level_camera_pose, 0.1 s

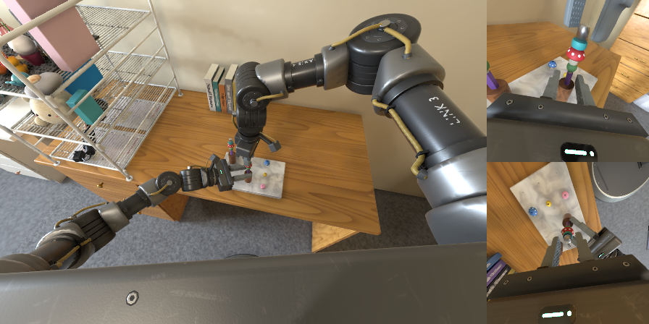R 19 551 370, 0 100 0, -39 0 -92, 30. L 12 638 368, 92 26 31, 32 0 -95, 30. Camera 1469, 0 84 54, 100 0 0
R505638342500600500461500408030 L503659342592526531532500405030

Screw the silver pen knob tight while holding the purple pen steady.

R505631342500600500467500406030 L497658340591528531532500405030
